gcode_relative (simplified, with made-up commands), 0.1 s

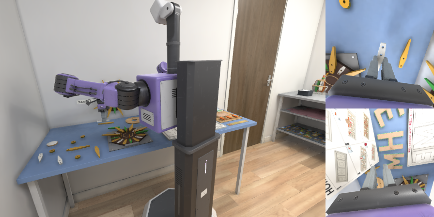R 399 -210 197, 0 0 -100, -97 26 0, 21. L 540 218 68, 0 0 -100, 90 -45 0, 15. Base. Camera -526 516 455, 76 -58 -29, -62 -79 -2

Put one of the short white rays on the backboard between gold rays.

T2 G91 G1 X-14.2 Y-11.4 Z0.3 A-0.2 B-0.1 C4.0 S0.0
